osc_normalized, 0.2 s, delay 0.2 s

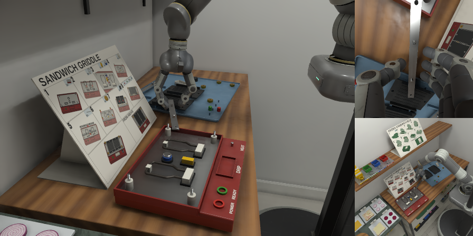R 611 116 956, 3 7 -100, 95 30 5, 32, tips 0 -29 176, 30 26 178, 0 27 178, -30 26 178. Base. Camera 403 980 1301, 20 -89 -42, -97 -23 3

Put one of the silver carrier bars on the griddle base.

[0.003, 0.002, -0.106, 0.006, 0.003, 0.000, 0.58, 0.000, 0.000, 0.000, 0.000, 0.000, 0.000, 0.000, 0.000, 0.000, 0.000, 0.000, 0.000, 0.000, 0.000, 0.000]
